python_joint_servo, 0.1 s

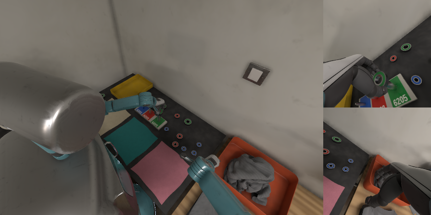R joints 101 43 -119 120 -140 64 -84, 470 -170 177, 0 0 -100, 100 0 0, 60, tips 15 9 124, 21 84 125, 4 84 125. L joints 25 34 -28 110 11 -88 52, 495 278 123, 0 0 -100, -93 -36 0, 44, tips 15 -17 124, 21 -75 126, 4 -76 125. Torso joints 378. Base. Camera 156 -252 903, 36 54 -76, 84 -55 1
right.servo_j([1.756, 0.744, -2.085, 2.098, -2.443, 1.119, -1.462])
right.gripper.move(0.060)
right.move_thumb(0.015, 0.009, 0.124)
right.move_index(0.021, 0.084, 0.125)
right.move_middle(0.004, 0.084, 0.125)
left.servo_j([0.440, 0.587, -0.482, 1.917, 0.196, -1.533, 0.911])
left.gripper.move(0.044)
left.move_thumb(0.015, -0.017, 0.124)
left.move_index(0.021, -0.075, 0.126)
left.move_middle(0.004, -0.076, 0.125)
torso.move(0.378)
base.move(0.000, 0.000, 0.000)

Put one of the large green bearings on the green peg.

left.servo_j([0.424, 0.583, -0.487, 1.902, 0.183, -1.506, 0.916])
left.gripper.move(0.029)
left.move_thumb(0.017, -0.039, 0.119)
left.move_index(0.021, -0.060, 0.123)
left.move_middle(0.005, -0.068, 0.123)
